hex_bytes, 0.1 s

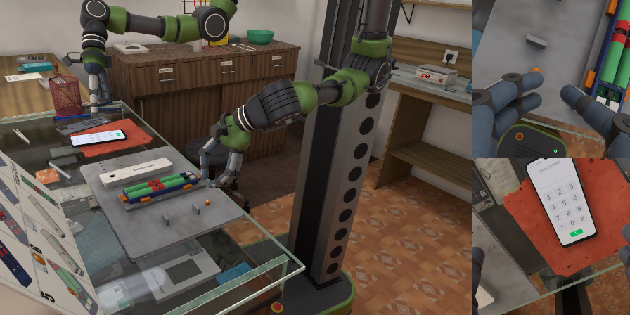R -381 353 964, -2 100 -2, -17 2 99, 126, tips 0 -75 146, 12 74 147, -12 74 147. L -39 422 682, -40 89 -23, -74 -16 66, 16, tips 0 18 145, 12 -16 146, -12 -16 147. Base. Camera 488, 2 47 88, 100 -5 0

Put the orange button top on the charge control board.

8067FE804800800800000800800800800800800800800800803802805800800800DDB800800800800800800800800800800800800
